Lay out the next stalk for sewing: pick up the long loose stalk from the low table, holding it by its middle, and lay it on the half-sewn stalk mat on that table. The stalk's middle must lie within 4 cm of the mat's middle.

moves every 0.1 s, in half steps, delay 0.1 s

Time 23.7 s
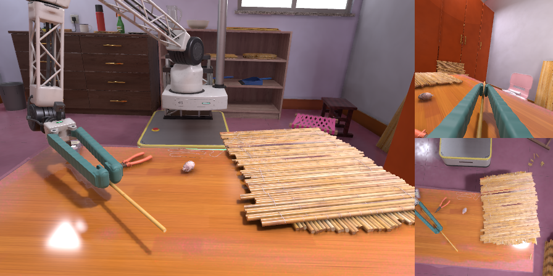C522 R447579382574511434434500425004e387445484

R601490542500474498500
R603490543500472498500
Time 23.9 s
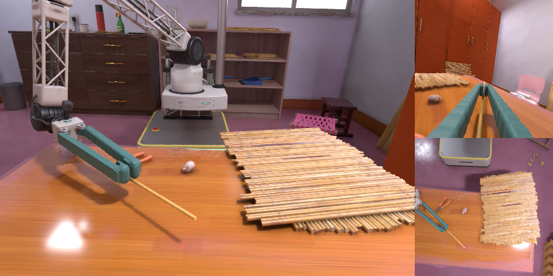C522 R458578386580511441440500420004e391444482

R601492540500472500500
R603494541500472500500
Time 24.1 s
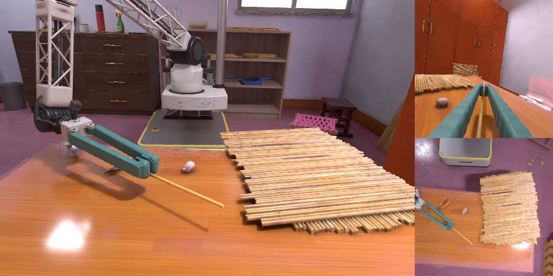C522 R469577390585510449448500414004e396443480

R601494542500474500500
R601494542500474500500
